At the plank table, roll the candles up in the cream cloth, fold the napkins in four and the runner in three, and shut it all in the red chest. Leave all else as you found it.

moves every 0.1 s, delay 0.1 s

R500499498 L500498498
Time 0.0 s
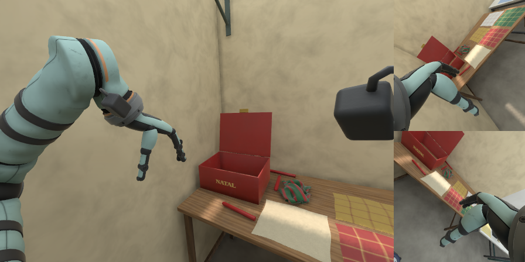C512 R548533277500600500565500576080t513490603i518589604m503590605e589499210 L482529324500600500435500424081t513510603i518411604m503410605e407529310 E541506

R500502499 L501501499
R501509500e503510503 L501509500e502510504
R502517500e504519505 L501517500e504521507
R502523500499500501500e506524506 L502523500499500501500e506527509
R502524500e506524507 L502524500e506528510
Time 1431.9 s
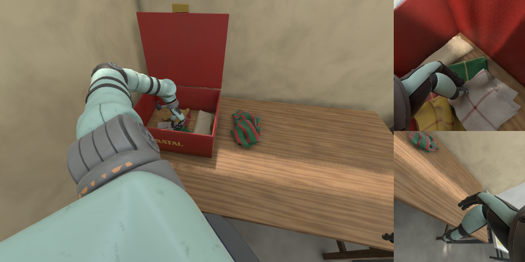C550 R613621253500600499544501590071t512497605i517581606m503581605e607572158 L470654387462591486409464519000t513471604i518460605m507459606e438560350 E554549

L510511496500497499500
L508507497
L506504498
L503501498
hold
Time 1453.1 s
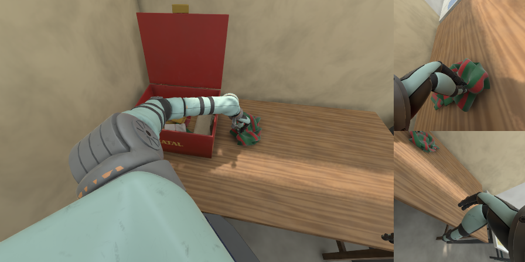C550 R612621253500600499544501590071t512497605i517581606m503581605e606572158 L550649377492600499404492472000t512468605i518459605m505458605e463586349 E554549

L493480493501500496500
L494481493501500496500
L495485495500500497500
L496489497500500498500
L498493498
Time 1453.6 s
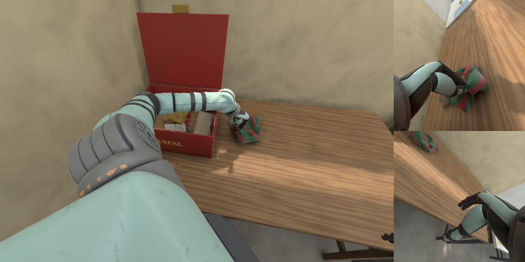C550 R613621253500600499544500590071t512497605i517581606m503581605e606572158 L548640374499600500404499472000t512468605i518459605m505458605e456582350 E554549

hold
hold
hold
L499489495500500499500
L499478491
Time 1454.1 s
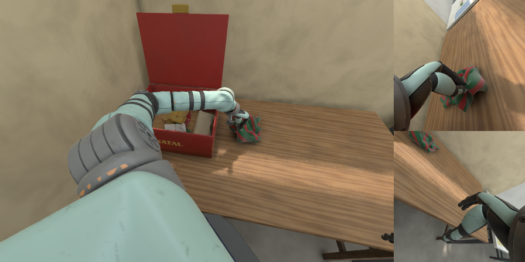C550 R612621253500600499544501590071t512497605i517581606m503581605e606572158 L547637373500600500404500472000t512468605i518459605m505458605e454581350 E554549

L500470487500500498500
L501464485
L501463484501500498500
L502464482501500498500
L505466480500500497500
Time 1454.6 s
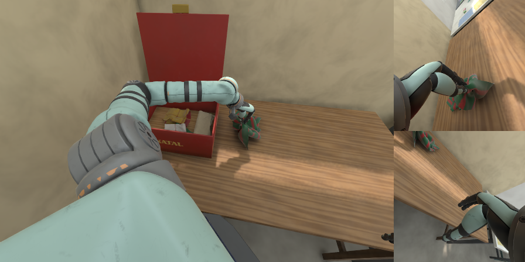C550 R613621253500600499544501590071t512497605i517581606m503581605e606572158 L548619365504600502404504471000t512468605i518459605m505458605e451572352 E554549

L508469477500500496500
L510472474501500496500
L511474472501500496500
L512475471501500495500
L513477471501500495500
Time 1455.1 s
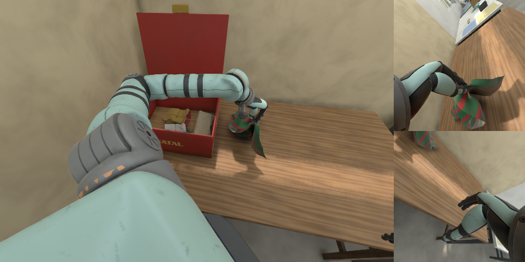C550 R613621253500600499544501590071t512497605i517581606m503581605e606572158 L554604351512599504405512471000t512468605i518459605m505458605e454570354 E554549

L513477471501500495500
L512478471501500496500
L510483477501501497500
L507488484500501497500
L502493492
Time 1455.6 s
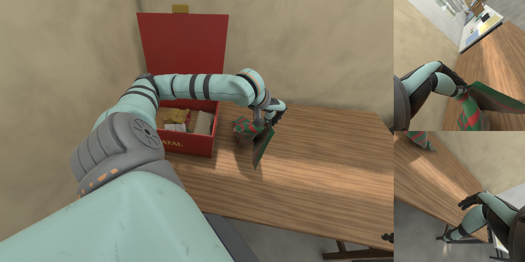C550 R612621253500600499544501590071t512497605i517581606m503581605e606572158 L561595338519598506406520472000t512468605i518459605m505458605e462571355 E554549

L500497497
L499498499e502504499
hold
hold
hold
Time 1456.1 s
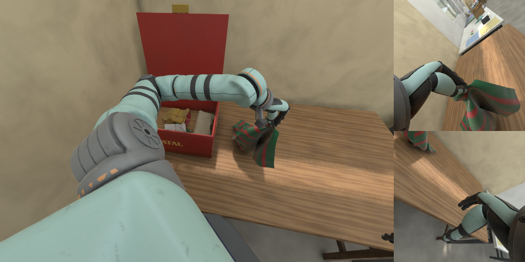C550 R612621253500600499544501590071t512497605i517581606m503581605e606572158 L561594338519598505406520472000t512468605i518459605m505458605e462572355 E554549

E493498
E470491
E439482
E413474
E405471
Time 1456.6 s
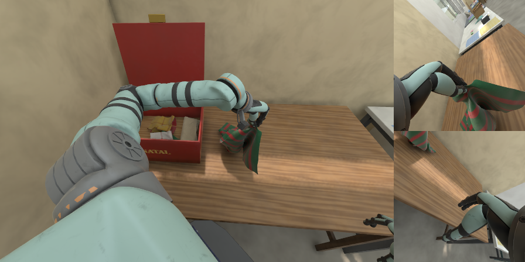C547 R605622275500600499524500597071t512497605i517581606m503581605e619573181 L537595347518598509414520453000t512468605i518459605m505458605e437573343 E542545

E419475
E449485
hold
hold
hold
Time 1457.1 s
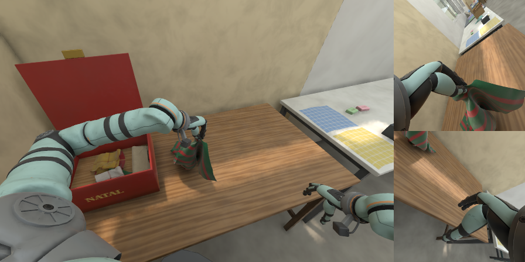C542 R588624302500600500496500600071t512497605i517581606m503581605e628575216 L502597352514598514431520430000t512468605i518459605m505458605e408574319 E526540

hold
hold
hold
hold
hold
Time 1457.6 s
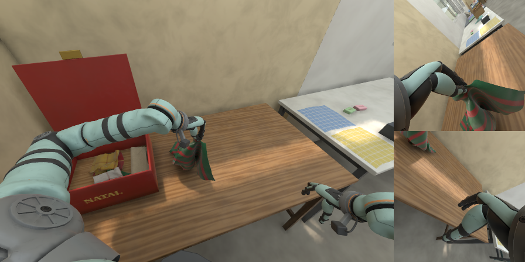C542 R588624302500600500495500600071t512497605i517581606m503581605e628575216 L502597352514598514431520430000t512468605i518459605m505458605e407574319 E526540

hold
hold
hold
hold
hold
